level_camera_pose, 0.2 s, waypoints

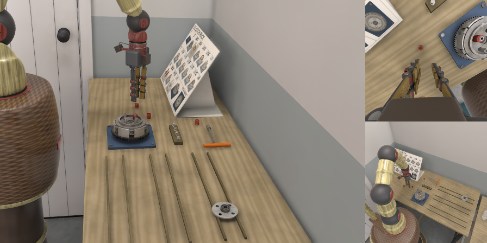R -135 632 1500, -1 100 -2, -40 -2 -92, 30. Base. Camera 1544, 3 44 90, 100 -6 0
R466658625499600498460498408030 B500500500

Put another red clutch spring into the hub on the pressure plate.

R465662639499600500467500406030
